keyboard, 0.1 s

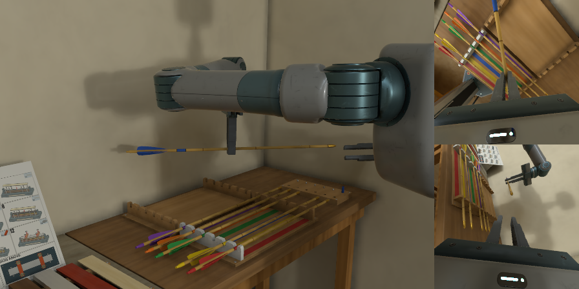R 450 380 1490, -100 5 8, -1 -87 49, 25. L 46 348 1386, 0 100 -7, -14 7 99, 7. Base. Camera 581, 0 23 97, 100 0 0

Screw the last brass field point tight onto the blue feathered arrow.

R> a1 r11 s13 i10 q3 l1 L> d1 f3 s2 l1 x7
